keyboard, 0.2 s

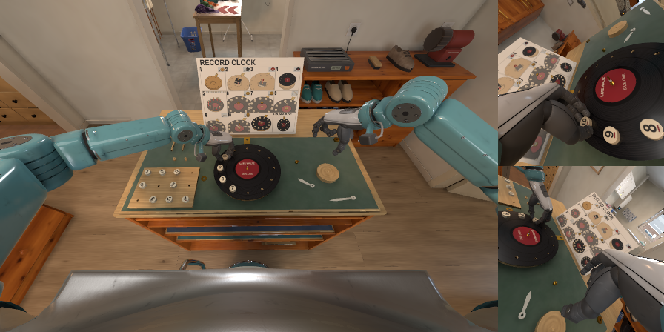R 233 374 351, 0 100 1, -51 -1 86, 47, tips 15 5 124, 15 89 124, 6 43 74. L -91 499 398, 1 100 0, -76 1 -65, 15, tips 14 -29 124, 24 -58 125, 6 -60 125. Base. Head 0 55. Camera 551, 0 82 57, 100 0 0

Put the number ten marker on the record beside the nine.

R> x1 L> z2 thumb -1 6 1 index 1 -4 1 middle 0 -3 1
